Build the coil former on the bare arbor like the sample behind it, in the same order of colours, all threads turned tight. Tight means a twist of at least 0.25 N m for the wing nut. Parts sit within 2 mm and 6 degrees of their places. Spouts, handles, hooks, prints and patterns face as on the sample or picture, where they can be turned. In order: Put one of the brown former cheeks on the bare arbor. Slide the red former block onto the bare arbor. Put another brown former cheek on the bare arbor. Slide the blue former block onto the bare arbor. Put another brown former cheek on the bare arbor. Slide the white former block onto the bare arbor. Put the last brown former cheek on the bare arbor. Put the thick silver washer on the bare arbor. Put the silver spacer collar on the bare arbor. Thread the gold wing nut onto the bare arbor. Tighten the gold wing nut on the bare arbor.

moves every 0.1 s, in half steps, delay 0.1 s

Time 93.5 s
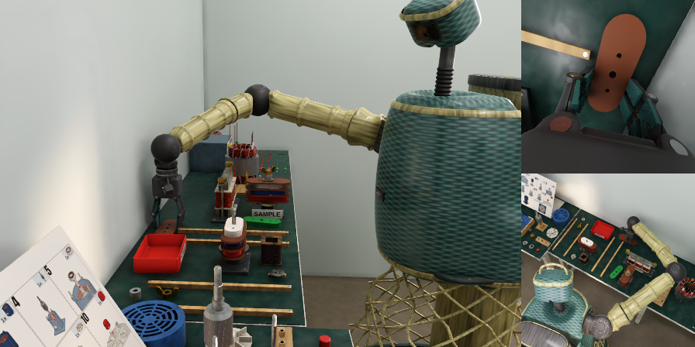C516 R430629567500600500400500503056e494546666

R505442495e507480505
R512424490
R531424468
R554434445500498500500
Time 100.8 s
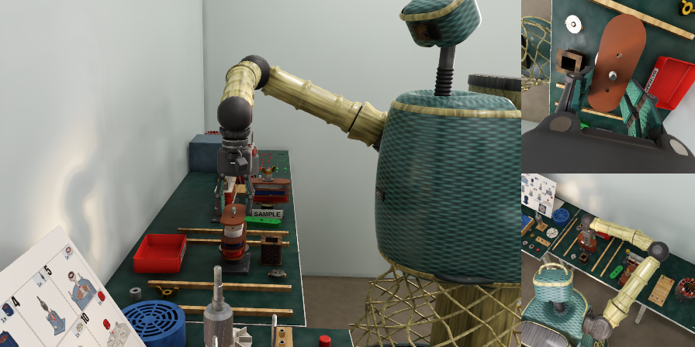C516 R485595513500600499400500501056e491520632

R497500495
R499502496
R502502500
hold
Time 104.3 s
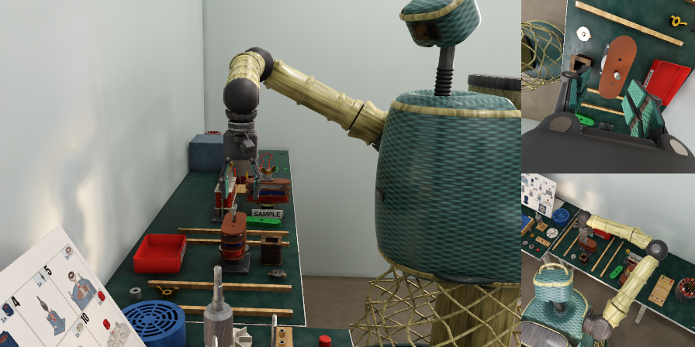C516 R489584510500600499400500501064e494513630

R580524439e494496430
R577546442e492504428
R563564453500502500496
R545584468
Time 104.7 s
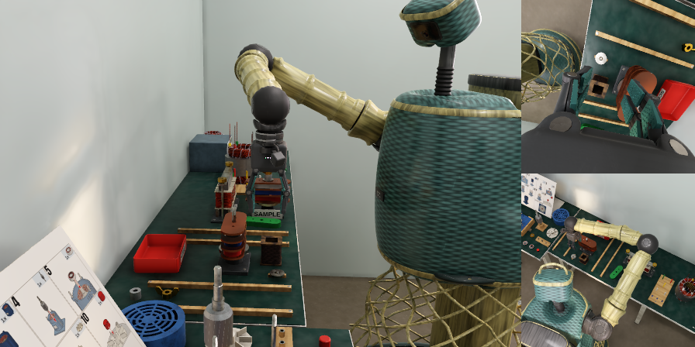C516 R507590496499600500400499502058e493511616

R523596483
R509600493
R502590498
R500576502
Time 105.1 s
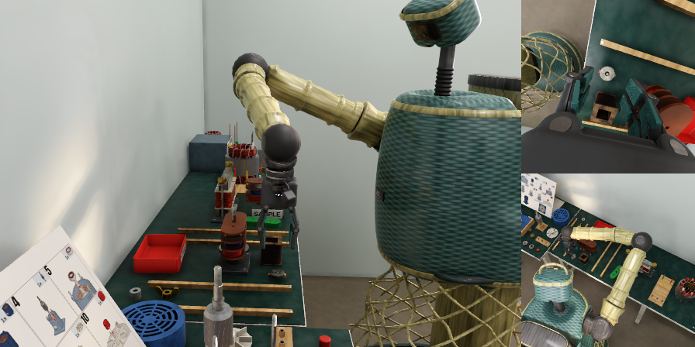C516 R512608492500600500400499502057e490518606

R500558502
R502542500
R502526500
R500510500
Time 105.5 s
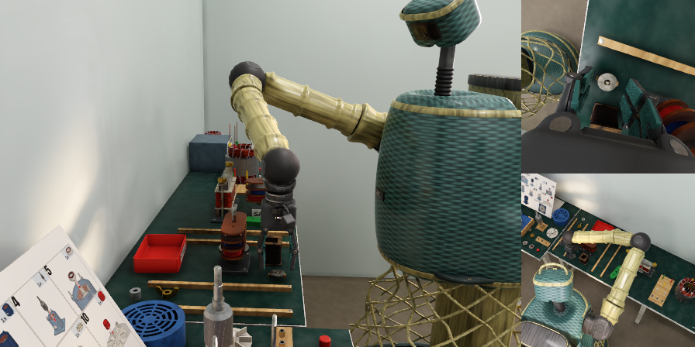C516 R512622492500600500400500502057e487524604

hold
hold
hold
R502508500500500500491
R504516501
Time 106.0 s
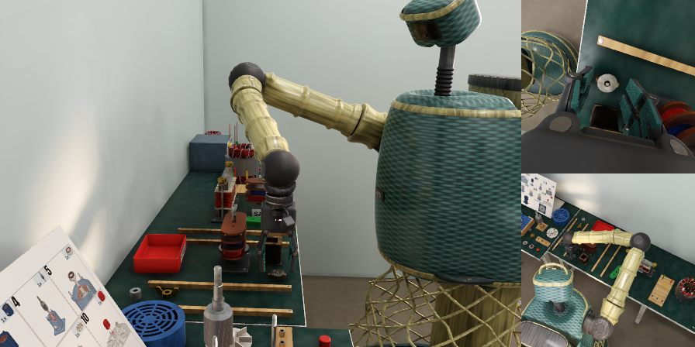C516 R512623492500600500400500502057e487525603

R502518500
R500516500e494518499
R500510500e496512499
hold
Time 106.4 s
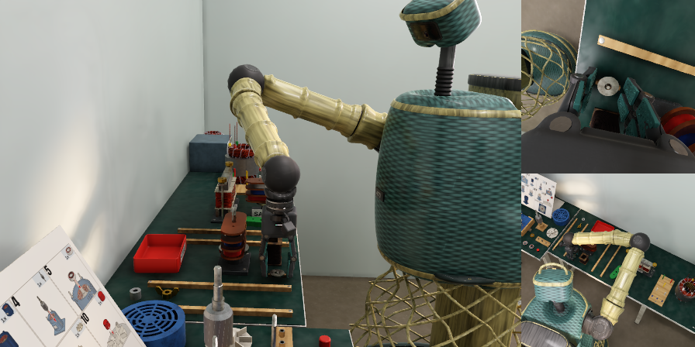C516 R512626492500600500400500502048e486527603

hold
R500500500502500500474
hold
hold
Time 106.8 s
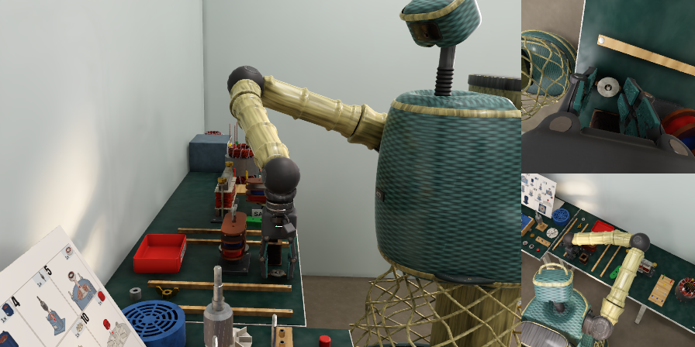C516 R512627492500600500400500502048e486527602

hold
hold
hold
R502488500500500500490
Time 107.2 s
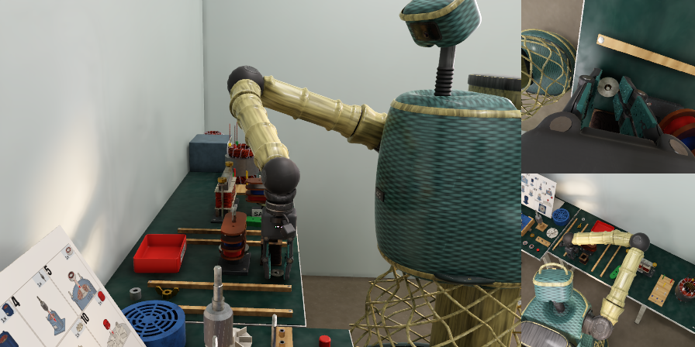C516 R512627492499600500400499502032e486527602

R502474500
R500454500
R498434500
R498414500
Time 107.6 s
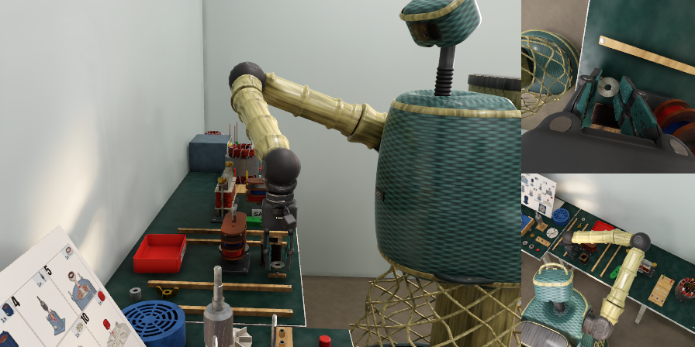C516 R512619492499600500400499502032e487524603

R496408501
R483408508
R467414516
R450424527
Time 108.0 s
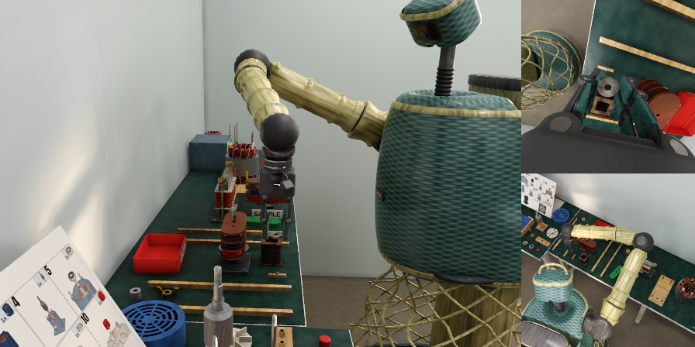C516 R510602493499600500400499502032e491515608

R439434532e504494553
R428446536500500500500e503502553
R426460538
R430480534
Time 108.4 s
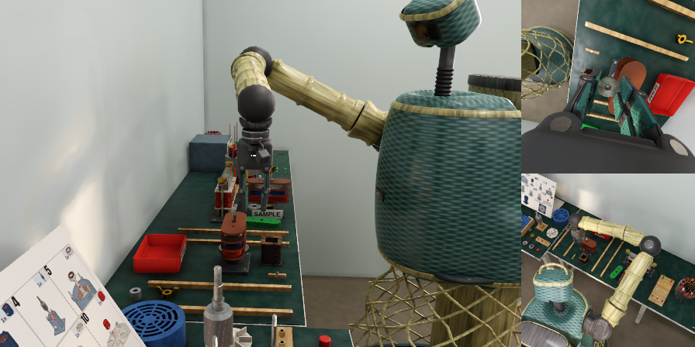C516 R495586501500600500400500502032e493513619

R441502530
R465516517
R487520506
R498512500
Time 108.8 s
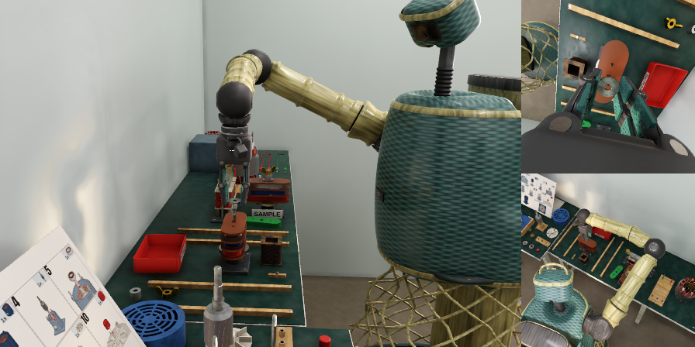C516 R485587507500600500400500502032e492515626

hold
R500500500
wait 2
R502502500
R502506500
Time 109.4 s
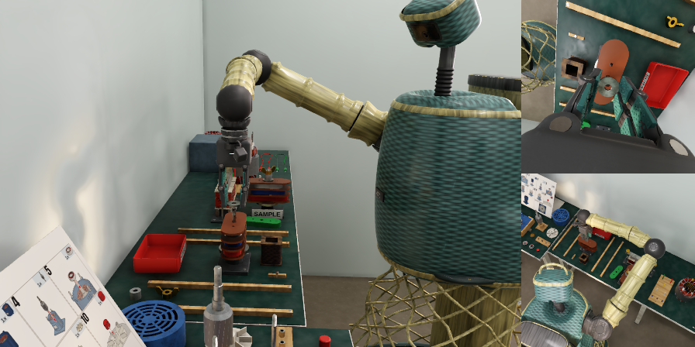C516 R485588507499600500400499502032e492515626

R500510500
R500510498
R500510498
R500510500
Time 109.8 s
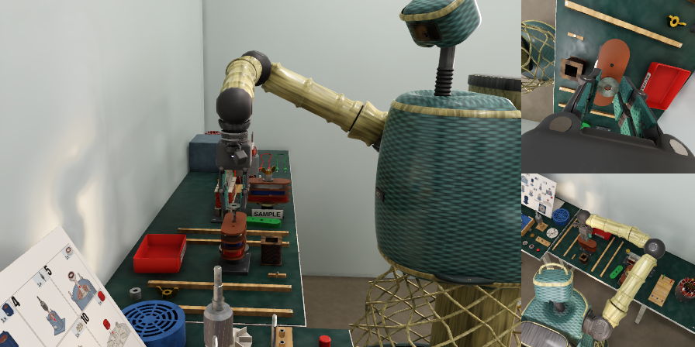C516 R485590507500600500400500502032e492516626

R500512500
R502510500
R502510500
R500510500
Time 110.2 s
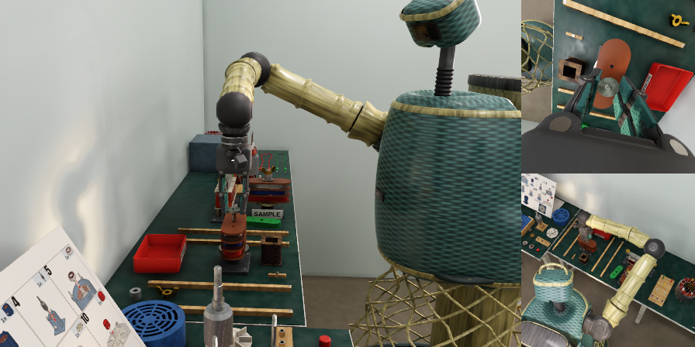C516 R485592507499600500400499502032e491517626

R500512500
R500510500
R502510500
R502510500
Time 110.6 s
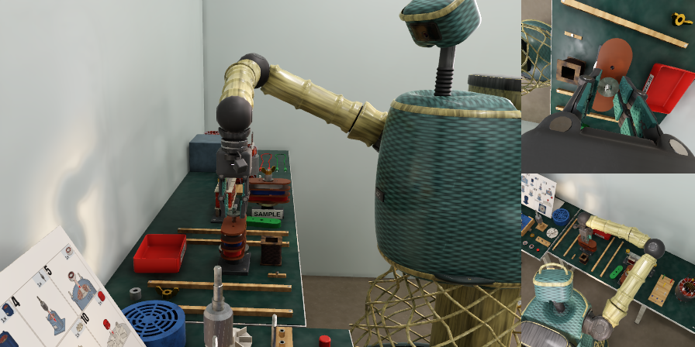C516 R485595507500600500400500502032e491518626

R500510500
R500510500
R500510498
R500510498
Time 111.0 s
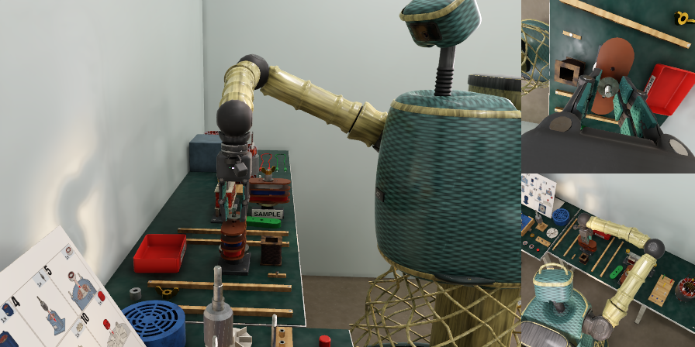C516 R485597507500600500400500502032e490519625

R500508500
R502506500
R502504500
hold
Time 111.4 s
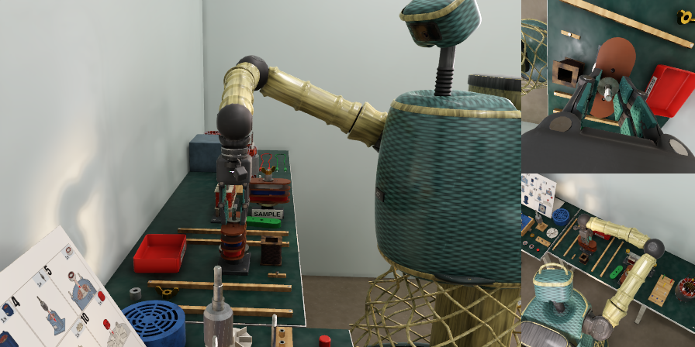C516 R485599507499600500400499502032e490520625

R500500500
hold
R500500500500500500515
hold
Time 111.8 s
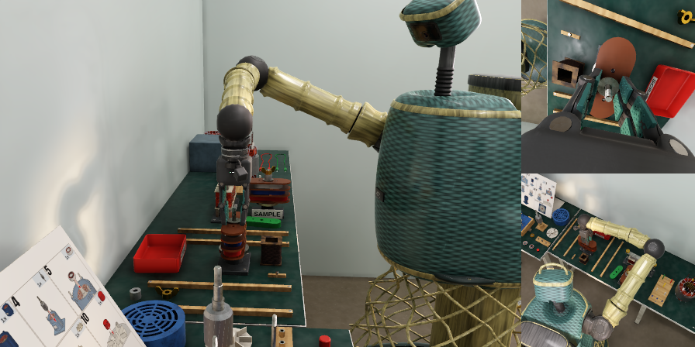C516 R485599507499600500400499502032e490520625

hold
hold
R500498498
R500486498
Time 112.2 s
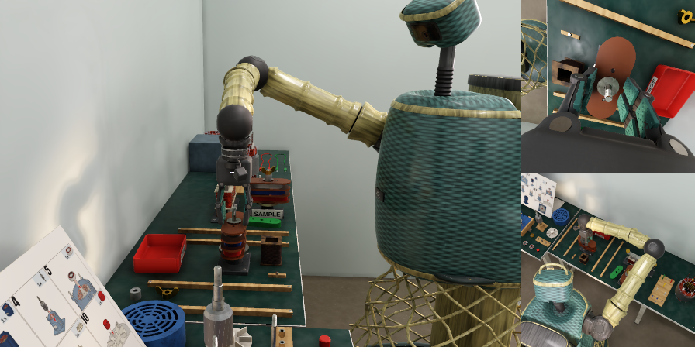C516 R485599507499600500400499502047e490520625

R500470500
R500446500
R496428497
R473444478
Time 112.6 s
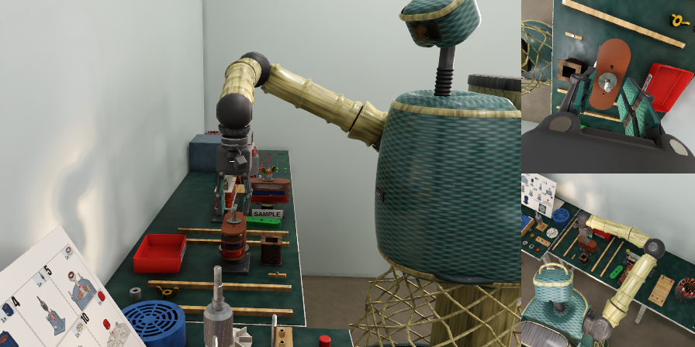C516 R485590507499600500400499502047e491517626

R446474454
R430512441
R428538439e479540436
R428550441
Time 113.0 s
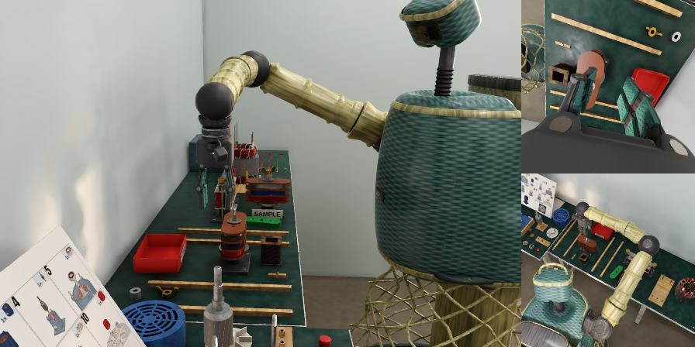C516 R475586498500600500400500502047e491516617

R426554441
R426554441
R428554441
R428552441
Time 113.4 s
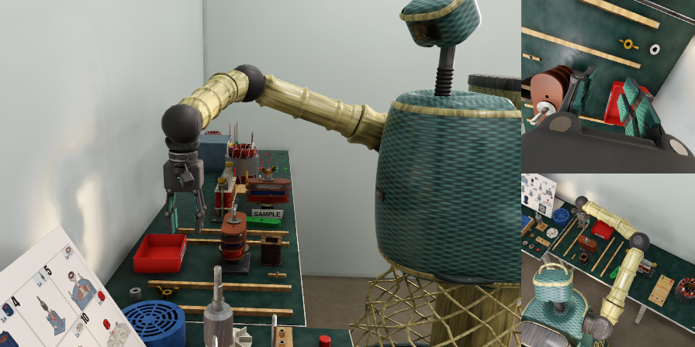C516 R457598484501600500400501502047e487526602

R428552441500500502497
R431554444500500502497
R435556448
R447556458
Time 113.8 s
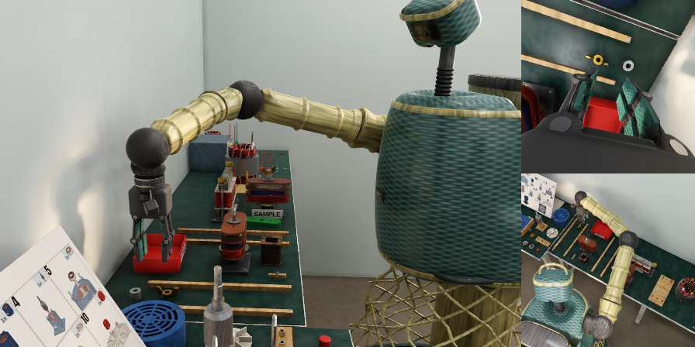C516 R443608473501600500400501502044e485537585

R462552468
R477542480
R489532492
R496518499
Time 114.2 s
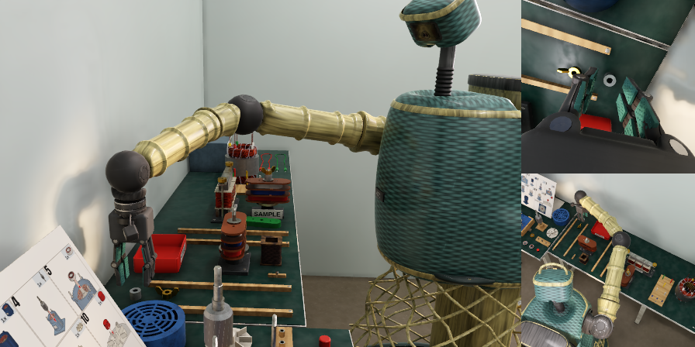C516 R434619466501600500400501502044e486547573

hold
hold
hold
R500508498500500500493
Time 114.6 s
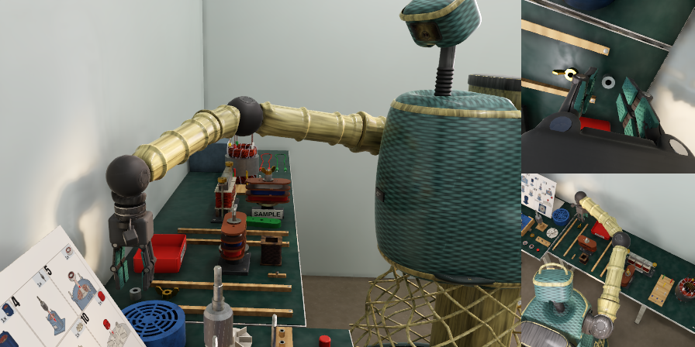C516 R434621466500600500400500502044e486548573

R500516498500500502491
R500524498
R500526500
R500520500
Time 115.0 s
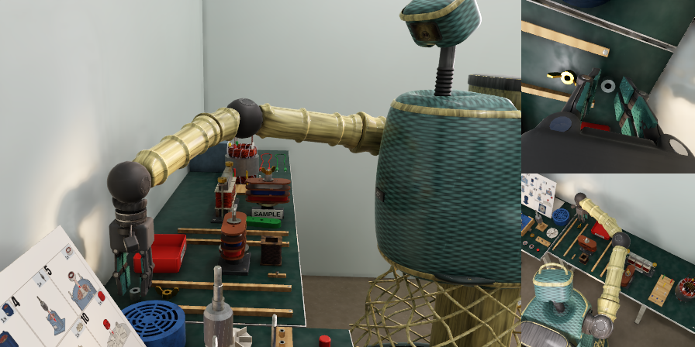C516 R434625465499600500400499502035e486549573

R500514498
hold
hold
R500500502500500500475
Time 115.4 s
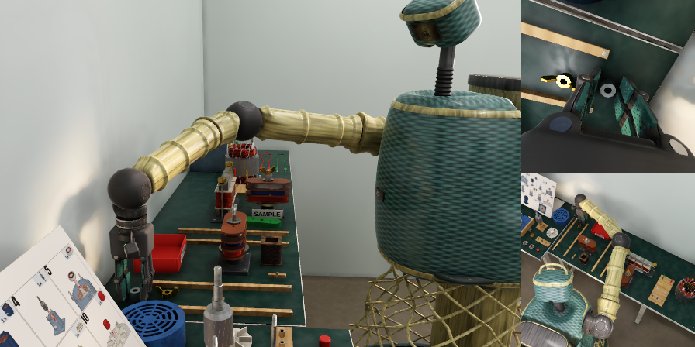C516 R433628465499600500400499502035e486551573

hold
hold
hold
hold
hold
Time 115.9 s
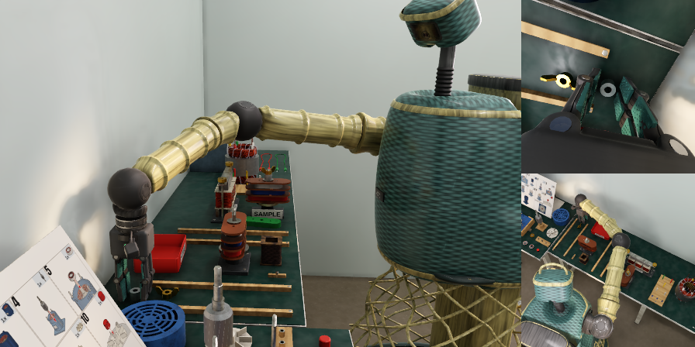C516 R433628465499600500400499502035e485551573

hold
hold
hold
hold
R502486498
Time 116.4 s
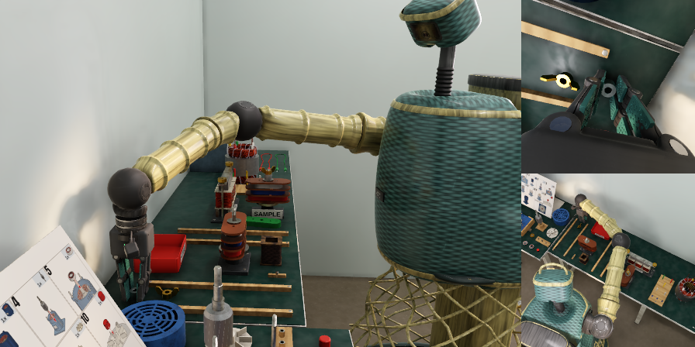C516 R433628465499600500400499502020e485551573

R502468500
R505444505
R514426512
R538426532
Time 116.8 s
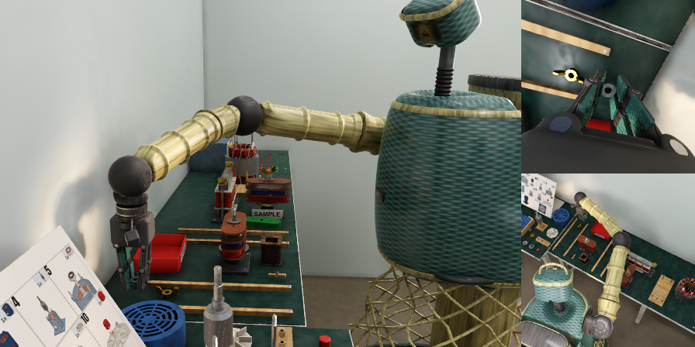C516 R434621466499600500400499502020e486548574

R560434549500500498500
R570440559
R572444559
R574446559
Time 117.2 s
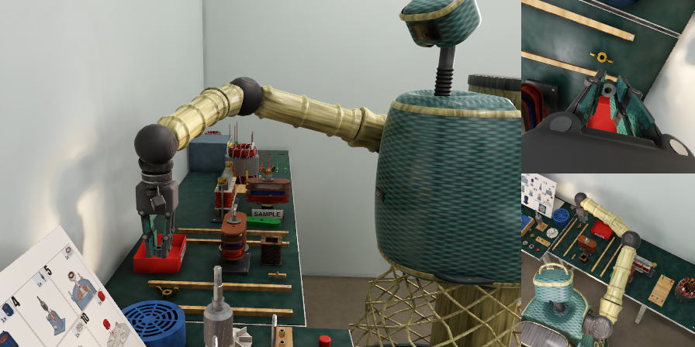C516 R445606475499600499400499502020e485535588

R574448561
R576448561
R576450561
R576452561
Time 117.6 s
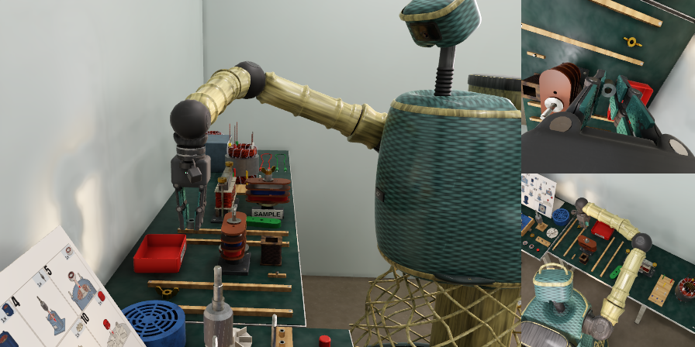C516 R464593490499600500400499502020e487524605

R576458563
R574468561
R567478554
R545498537
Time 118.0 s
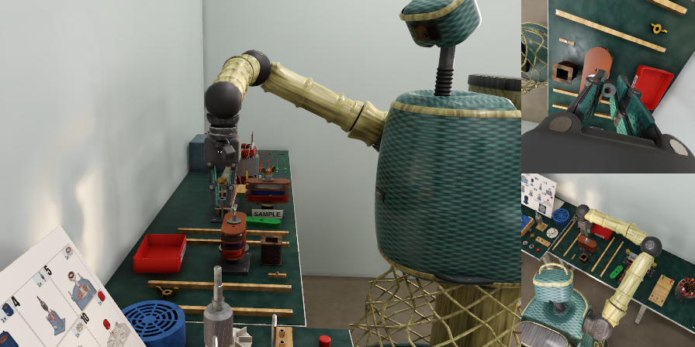C516 R480585503498600500400498502020e491515621

R524512518
R509514505
R502506500500500498500
hold
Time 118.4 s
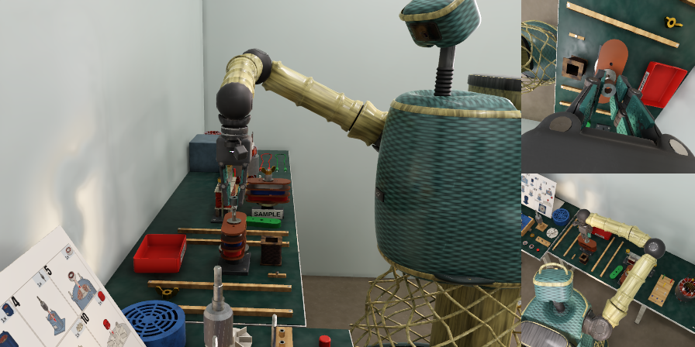C516 R485587507499600500400499502020e492514626

hold
hold
R502504500
R502508498
R500510498
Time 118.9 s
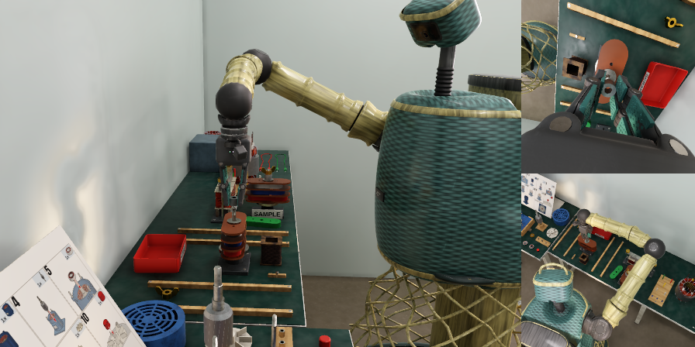C516 R485587507500600500400500502020e492515626

R500510500
R500510500
R500510500
R500510500
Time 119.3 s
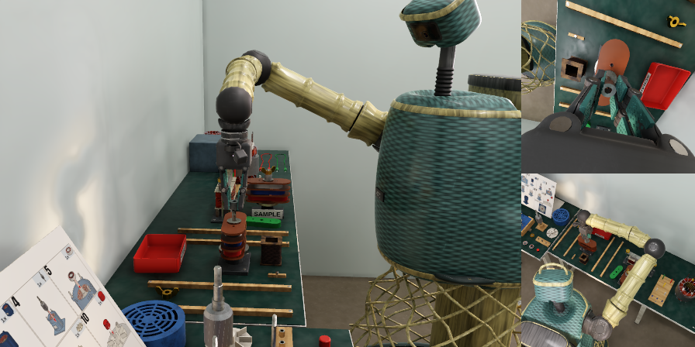C516 R485589507500600500400500502020e492516626

R500510500
R500512500
R500512498
R500512498
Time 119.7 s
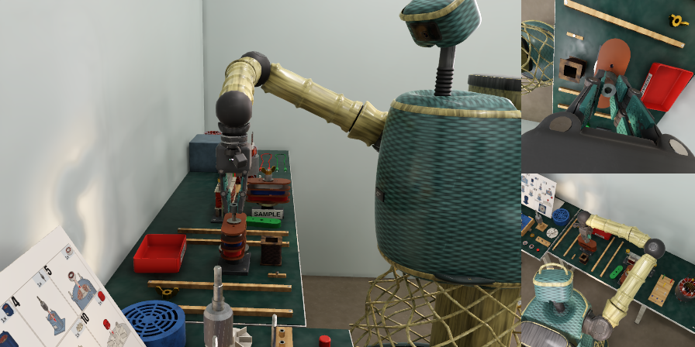C516 R485591507500600500400500502020e491517626

R502510500
R502510500
R500510500
R500512500
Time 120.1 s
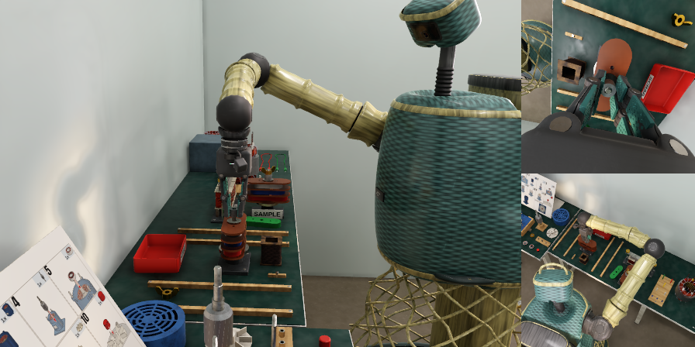C516 R485594507500600500400500502020e491518626

R500512500
R502510500
R502506500
R500504500
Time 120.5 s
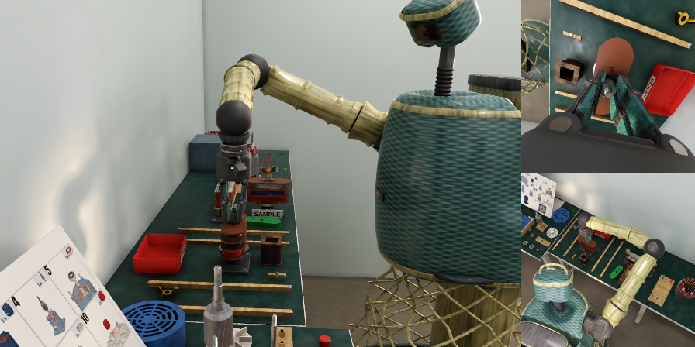C516 R485597507500600500400500502020e490519625

hold
hold
R500500500500500500515
hold
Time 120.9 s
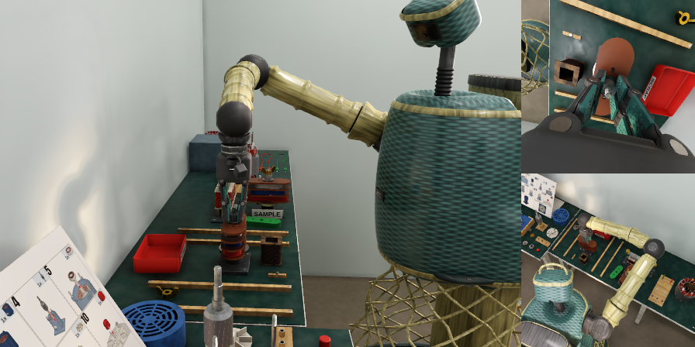C516 R485597507500600500400500502020e490519625

hold
hold
R500494498
R500482498
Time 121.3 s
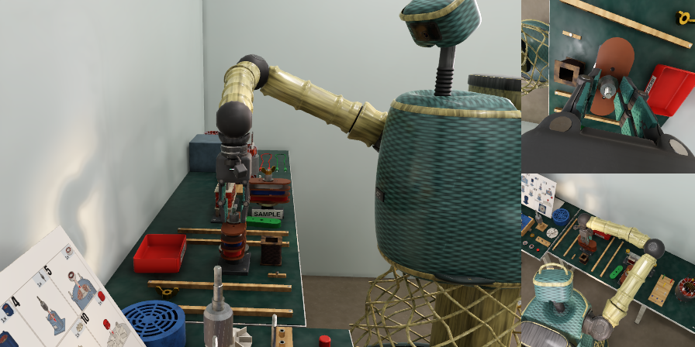C516 R485597507500600500400500502035e490519625

R500462500500494500500
R502440500500482500500e507486507
R493440491500468500500e502494498
R478460473500456500500e493508477
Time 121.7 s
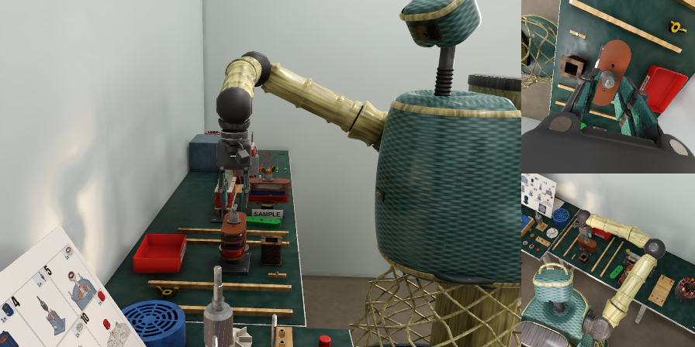C516 R485587507500600500400500492035e491517626

R464490456500450500503
R453514445500450500500
R446528438500450500504
R445538433500448500500
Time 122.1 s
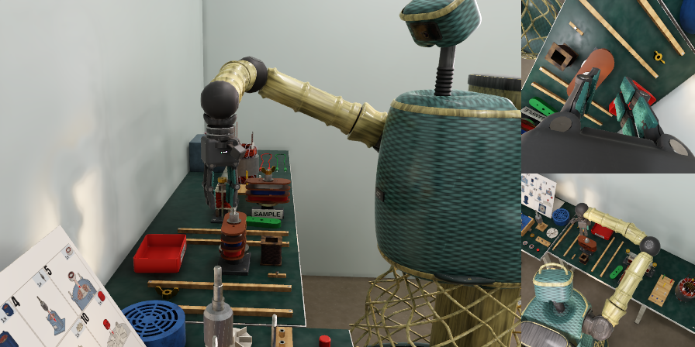C516 R476586497500600499410500457039e489521618

R443544429500448502500
R442546429500450502500
R443548431500450502503
R443552433500450502500
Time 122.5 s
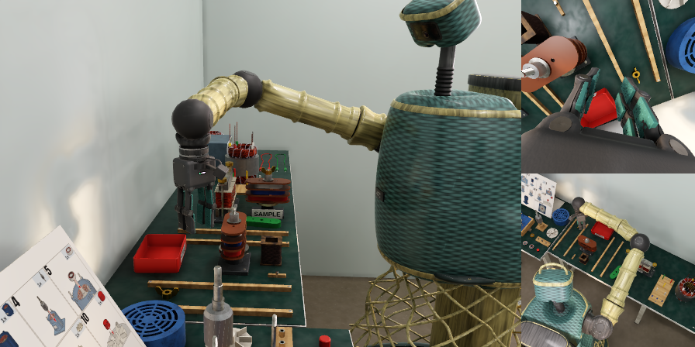C516 R463595482501600500433501426042e485531602

R447554436500450502500
R450558440498450502500
R464564456498454502500
R481570479500464502500
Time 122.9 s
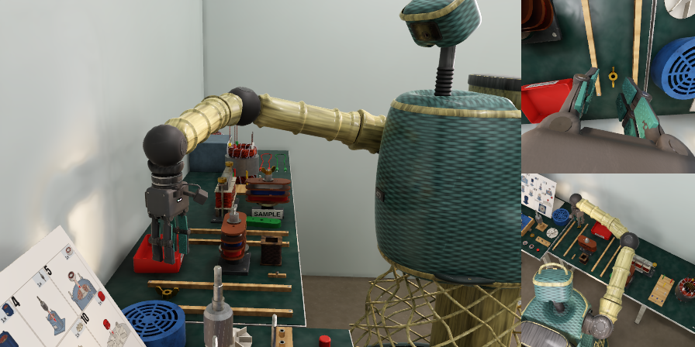C516 R452607468501600500465500406042e484542586

R495562493500476502500
R500544500
R500524502498498502500
hold
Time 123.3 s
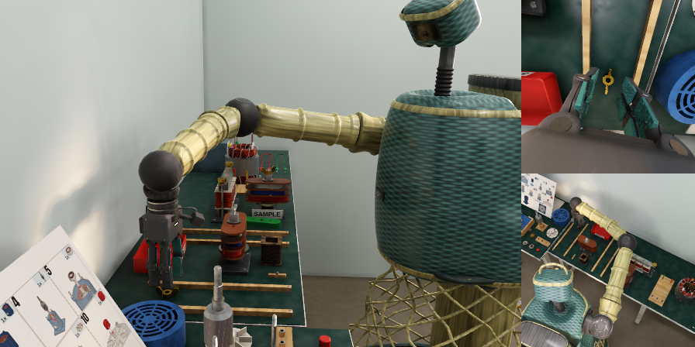C516 R451618467501600500479500402042e483550582

hold
hold
R503508496502498502492
R501520496502498502491
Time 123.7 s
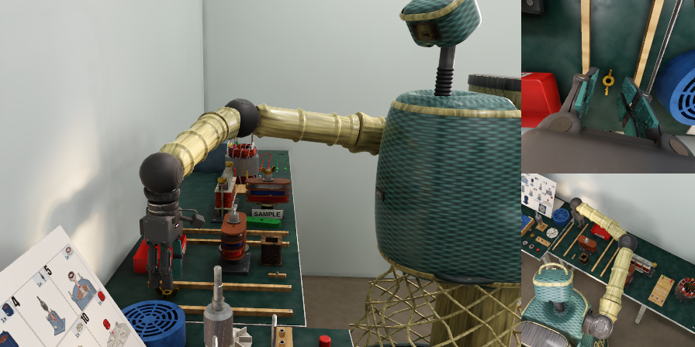C516 R450620467500600499480500402042e483551583

R500530498
R500534500
R500528500
R500518500
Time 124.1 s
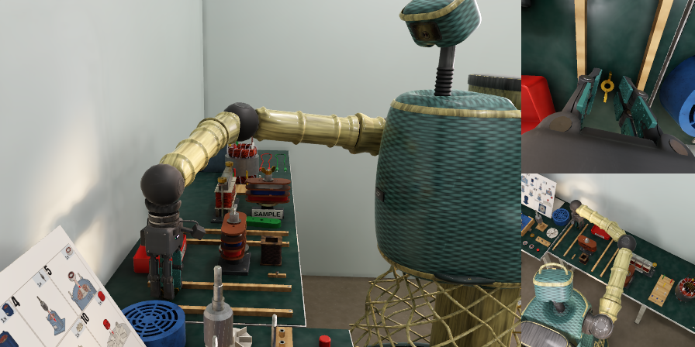C516 R451625467500600500480500402033e483553582

hold
hold
R500500500500500500476
hold
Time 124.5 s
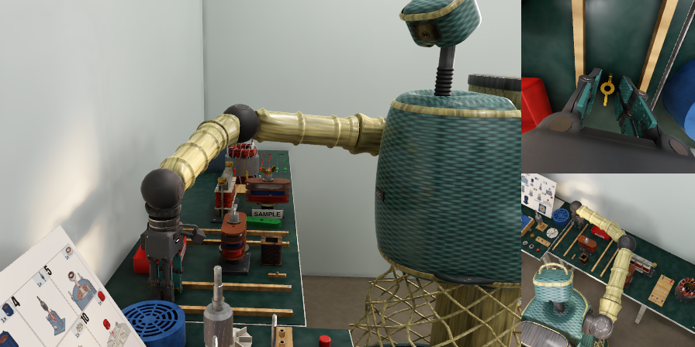C516 R451628467500600500480500402033e483555582

hold
hold
hold
hold
R502488500500500500492
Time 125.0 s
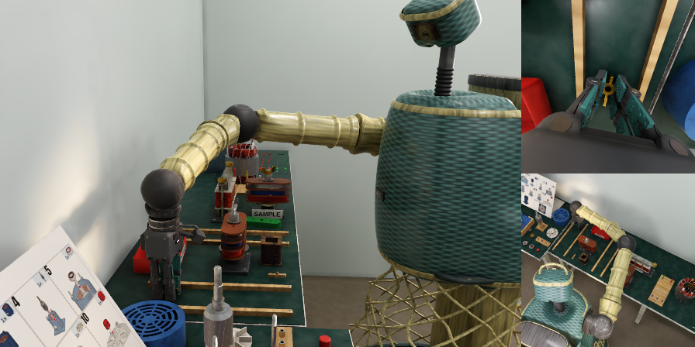C516 R451628467500600500480500402017e483555582

R502472500500502500500
R502448502500510500500
R507430507500520500500
R524422528500534500500
